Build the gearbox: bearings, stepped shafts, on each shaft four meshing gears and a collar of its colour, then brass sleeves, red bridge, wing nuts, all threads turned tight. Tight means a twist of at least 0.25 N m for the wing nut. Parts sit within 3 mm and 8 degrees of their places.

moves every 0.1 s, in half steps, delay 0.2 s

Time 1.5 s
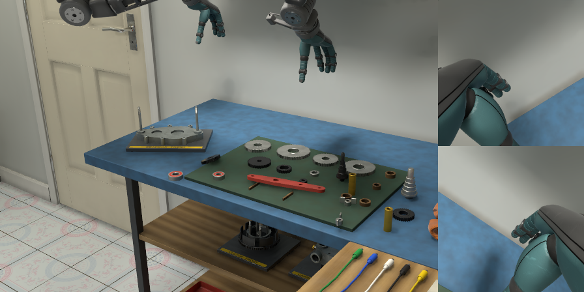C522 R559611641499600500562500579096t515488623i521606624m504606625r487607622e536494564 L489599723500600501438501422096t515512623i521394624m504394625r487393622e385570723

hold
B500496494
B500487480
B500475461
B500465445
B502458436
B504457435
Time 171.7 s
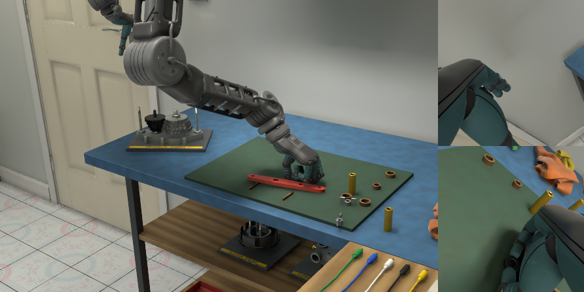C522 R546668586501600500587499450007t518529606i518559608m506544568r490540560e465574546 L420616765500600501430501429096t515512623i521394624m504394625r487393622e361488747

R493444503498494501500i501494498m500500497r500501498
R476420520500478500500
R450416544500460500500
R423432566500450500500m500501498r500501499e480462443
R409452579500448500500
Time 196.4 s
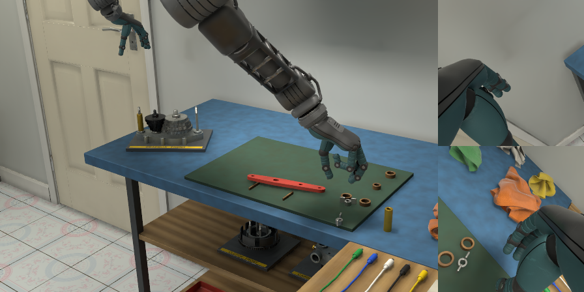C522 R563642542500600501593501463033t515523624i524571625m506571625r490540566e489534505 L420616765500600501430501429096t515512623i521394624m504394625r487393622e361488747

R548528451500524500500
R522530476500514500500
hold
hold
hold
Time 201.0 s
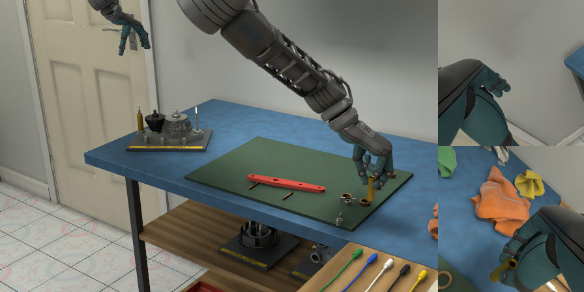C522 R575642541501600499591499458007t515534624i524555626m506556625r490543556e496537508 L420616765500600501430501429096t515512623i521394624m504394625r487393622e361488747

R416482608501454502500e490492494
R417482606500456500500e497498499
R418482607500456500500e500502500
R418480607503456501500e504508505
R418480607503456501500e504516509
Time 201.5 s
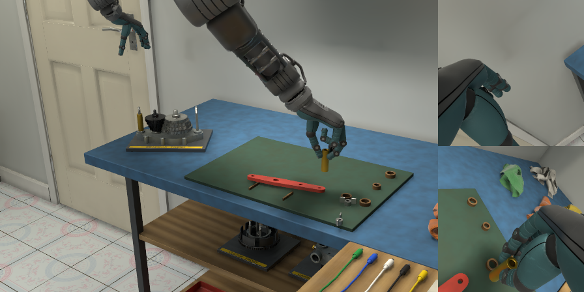C522 R554637568501600499600499496006t515534624i525555626m506556625r490543556e493534505 L420616765500600501430501429096t515512623i521394624m504394625r487393622e361488747

R417480606500456500500e504524514
R417482606500454500500e504530518
R418482607501454502500e504536522
R418480607501456502500e502544528
R418480607501456502500
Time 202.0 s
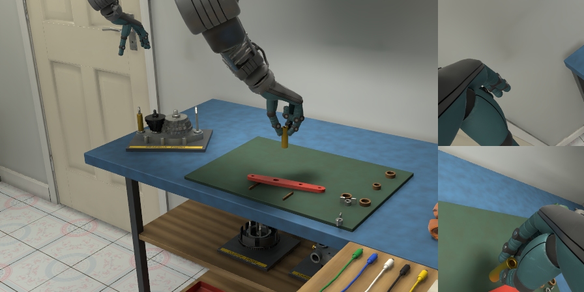C522 R533632595502600500594498534006t515534624i525555626m506556625r490543556e494539508 L420616765500600501430501429096t515512623i521394624m504394625r487393622e361488747

R417480606501456502500
R417480606501454502500
R416480607501454502500
R418480607501456502500
R418480607501456502500e505562571
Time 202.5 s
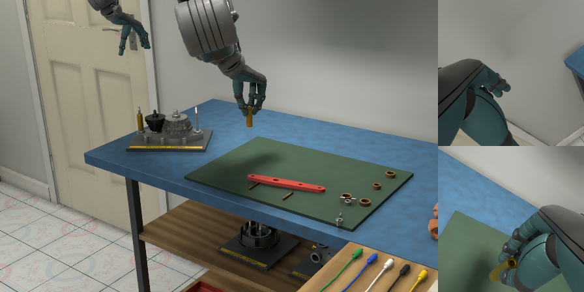C522 R512627622501600501574499568006t515534624i525555626m506556625r490543556e493552517 L420616765500600501430501429096t515512623i521394624m504394625r487393622e361488747

R418482607501456502500e508560578
R417482606501454502500t504519493i496488495e508558587
R417482606501454502500e504554593
R419488605501456502500e505548599
R425500598503460501500e504538598
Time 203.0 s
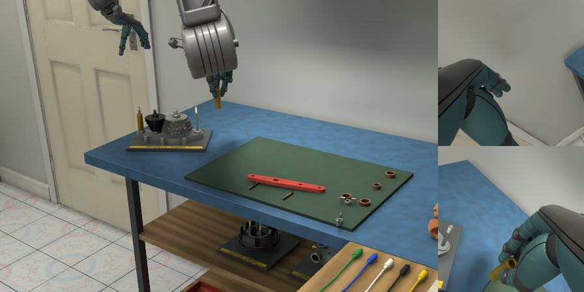C522 R491622649501600501542499591006t515534624i525555626m506556625r490543556e493568536 L420616765500600501430501429096t515512623i521394624m504394625r487393622e361488747

R449524566500470500500
R476542529500482500500
R497534504
R499516498501498502500
R500502500
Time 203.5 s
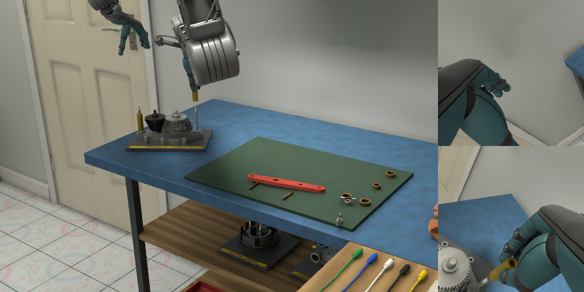C522 R476625669501600501514499599006t515534624i524556626m506555625r490543556e494576555 L420616765500600501430501429096t515512623i521394624m504394625r487393622e361488747

hold
hold
R501500497504500500500
R501500497509502500500
R502500495
R501500497
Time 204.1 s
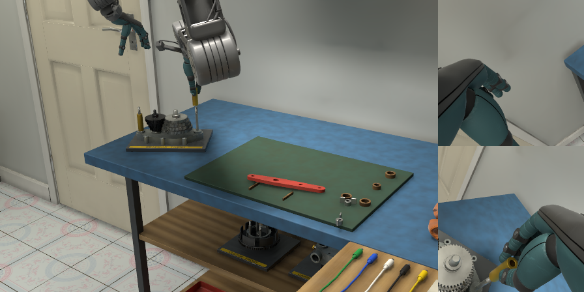C522 R476627669500600503513497599006t515534624i524556626m506555625r490543556e495576555 L420616765500600501430501429096t515512623i521394624m504394625r487393622e361488747

R501504502
R501512502
R500520500
R500526500
R500536500
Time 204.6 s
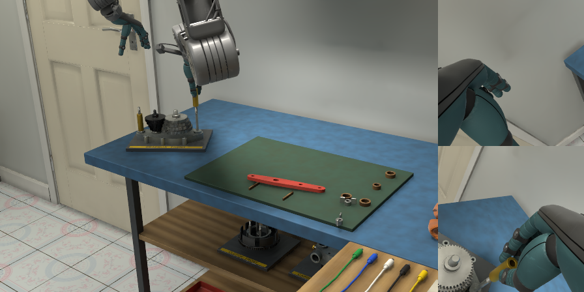C522 R476628668500600505513495599006t515534624i524556626m506555625r490543556e494575553 L420616765500600501430501429096t515512623i521394624m504394625r487393622e361488747

R500542500
R500548500
R500548500
R500546500
R500540500t502519493i497487494
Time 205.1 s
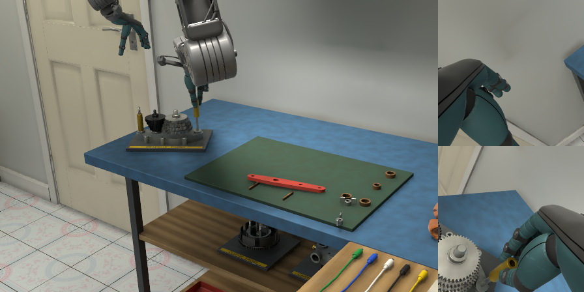C522 R476636668500600505513495599006t515534624i524556626m506555625r490543556e493576554 L420616765500600501430501429096t515512623i521394624m504394625r487393622e361488747

R500532500
R500522500
R500510500
hold
R500500500
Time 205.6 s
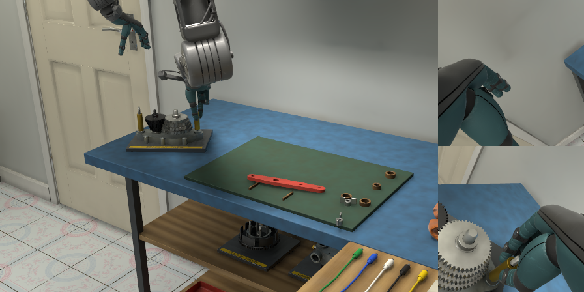C522 R476646668500600505513495599006t514534624i524555625m506556625r490543556e491577555 L420616765500600501430501429096t515512623i521394624m504394625r487393622e361488747

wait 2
Rt502510497i498493498m500496498
Rt501500500i500499500m500499500
Rt500498500i500502500m500502500
Rt500496500i500504500m500504500
Rt500490500i500513500m500512500r500499502
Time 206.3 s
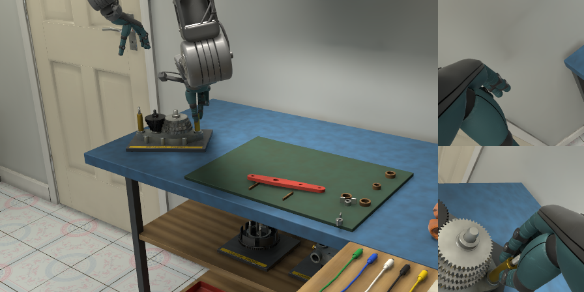C522 R476647668500600505513495599008t515533624i524556626m506556625r490543556e491577555 L420616765500600501430501429096t515512623i521394624m504394625r487393622e361488747

Rt500480500i501523499m500523499r500498506
Rt500486500i499518499m500518500r500498508
Rr500498506
Ri499502500r500499504
Rr500500503
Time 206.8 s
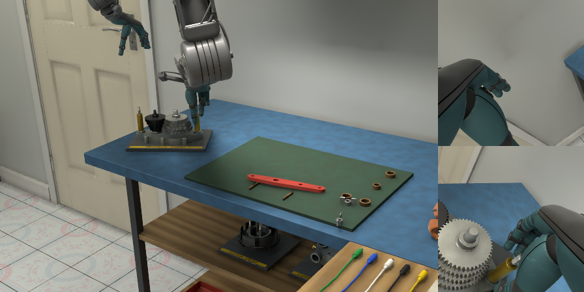C522 R476647668500600506513495599047t514515624i524578625m506578625r490541562e491577555 L420616765500600501430501429096t515512623i521394624m504394625r487393622e361488747

hold
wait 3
R500484500
R500454500
R503428496500490500500
R508418489499472498500e572478488
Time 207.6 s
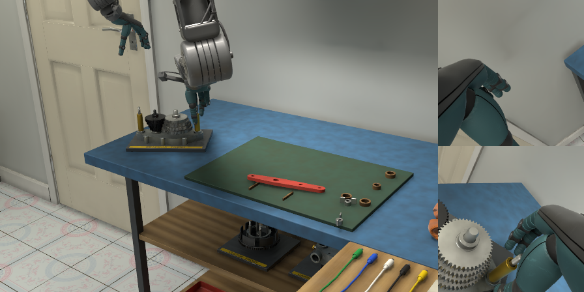C522 R476646668500600505513495599049t514515624i524579625m506579625r490540566e491577555 L420616765500600501430501429096t515512623i521394624m504394625r487393622e361488747

R519428471499454498500e611460483
R532454445499438498500
R542484425498428501500
R547504418496424502500
R549514417496424502500
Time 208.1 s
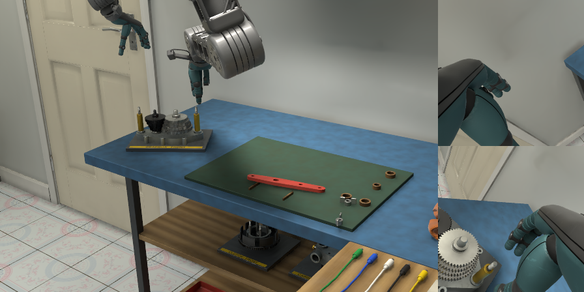C522 R479630663500600506485495599049t515515624i524579625m506579625r490540566e510569551 L420616765500600501430501429096t515512623i521394624m504394625r487393622e361488747

R549520417498426501500
R551522416498426501500
R550522419498426501500
R548522420500426500500
R546522419500426500500
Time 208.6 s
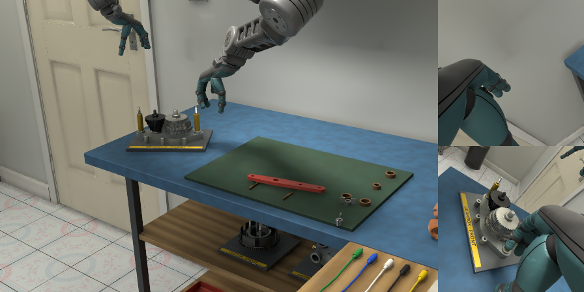C522 R491633642498600503429497570049t515515624i524579625m506579625r490540566e536547548 L420616765500600501430501429096t515512623i521394624m504394625r487393622e361488747

R547522418500426500500
R548522420500424500500
R550524419499424498500
R549524417499426498500
R549524417499426498500
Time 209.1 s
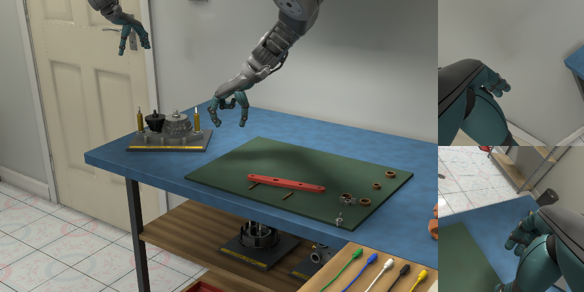C522 R503638622498600503401497513049t515515624i524579625m506579625r490540566e540541548 L420616765500600501430501429096t515512623i521394624m504394625r487393622e361488747

R549522417499426498500
R547522418499426498500
R547524418499426498500
R547526418499426498500e507488501
R548526420501426497500
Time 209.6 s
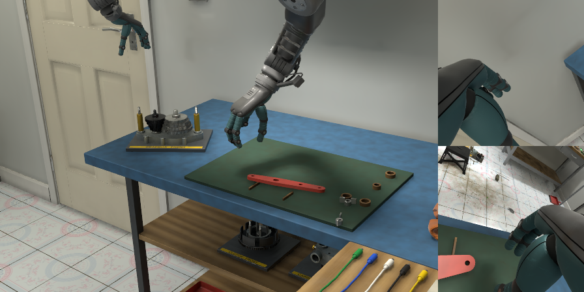C522 R514643601497600502413499451049t515515624i524579625m506579625r490540566e542538548 L420616765500600501430501429096t515512623i521394624m504394625r487393622e361488747

R542530434501436497500
R526536457499452498500
R510534480499472498500
R504520494500488500500
R501506497
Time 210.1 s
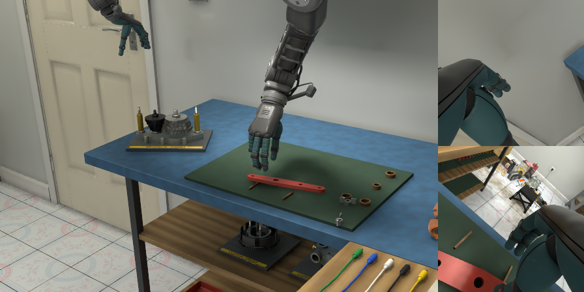C522 R524650583497600501453500412049t515515624i524579625m506579625r490540566e542537548 L420616765500600501430501429096t515512623i521394624m504394625r487393622e361488747

hold
hold
R502514490491500500500
R503530479483500501500
R501534479485500501500
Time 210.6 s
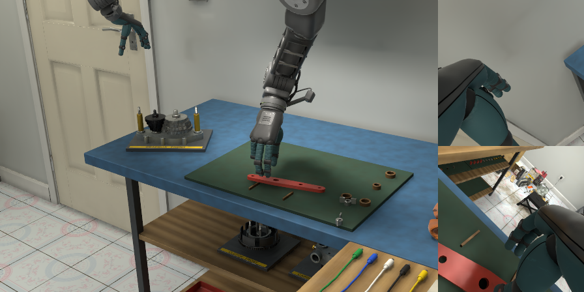C522 R525653583497600501458500409049t515515624i524579625m506579625r490540566e542538549 L420616765500600501430501429096t515512623i521394624m504394625r487393622e361488747

R501530488
R502526495
R502524499
hold
hold
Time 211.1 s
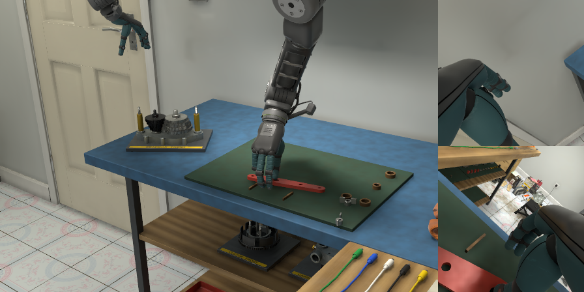C522 R525660579497600493458492410049t515515624i524579625m506579625r490540566e541544554 L420616765500600501430501429096t515512623i521394624m504394625r487393622e361488747

hold
R500502500
R499502498
R496500491
R490500485
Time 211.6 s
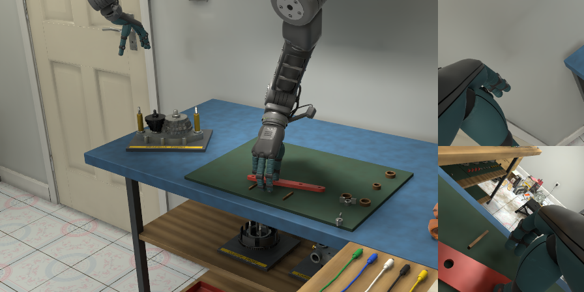C522 R525662579497600493458492410048t515515624i524579625m506579625r490540566e540545554 L420616765500600501430501429096t515512623i521394624m504394625r487393622e361488747

R488498479
R489496477t500502500
R491488482t500503500
R494478487
R499468494
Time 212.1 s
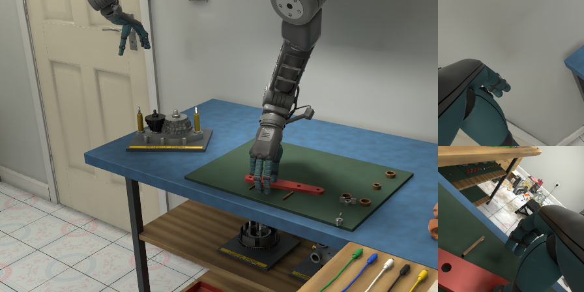C522 R523661575497600493458492410050t515514624i524579625m506579625r490540566e540544552 L420616765500600501430501429096t515512623i521394624m504394625r487393622e361488747

R501464497t500500501
R500474500t500499500
hold
hold
hold
